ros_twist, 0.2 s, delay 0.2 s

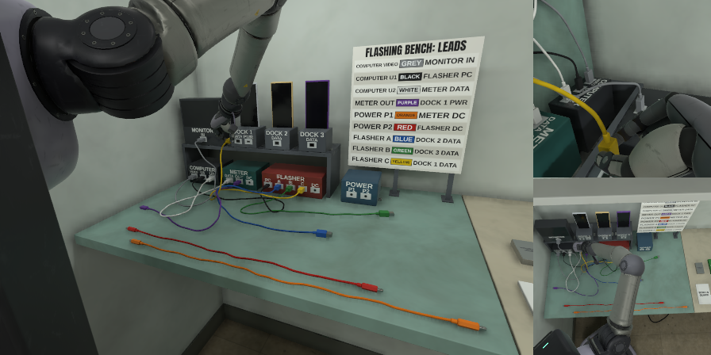R 590 -285 181, 51 -33 -80, 53 85 -2, 4, tips 15 28 104, 13 51 106, 5 38 53, -9 37 47. Base. Camera -330 -268 362, 94 -13 -33, -16 -99 -5

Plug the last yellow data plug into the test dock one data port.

twist: {linear: {x: 0.030, y: -0.024, z: -0.002}, angular: {x: -0.01, y: 0.03, z: 0.01}}
gripper: {position: 0.000}
thumb: {thumb_x: -0.007, thumb_y: 0.006, thumb_z: -0.003}
index: {index_x: 0.000, index_y: 0.000, index_z: 0.000}
middle: {middle_x: 0.000, middle_y: 0.000, middle_z: 0.000}
ring: {ring_x: 0.000, ring_y: 0.000, ring_z: 0.000}
cmd_vel: {linear: {x: 0.000, y: 0.000}, angular: {z: 0.00}}
